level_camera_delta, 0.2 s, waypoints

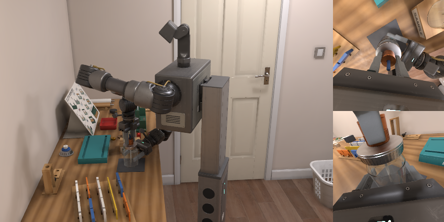R -212 960 1773, -69 24 -68, -70 0 71, 79. L -206 868 1779, 0 100 0, 64 0 77, 35. Base. Camera 1016, 0 37 93, 100 1 0

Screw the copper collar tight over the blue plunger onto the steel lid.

R500500500501499499492 L501501500500501500492 B500500500
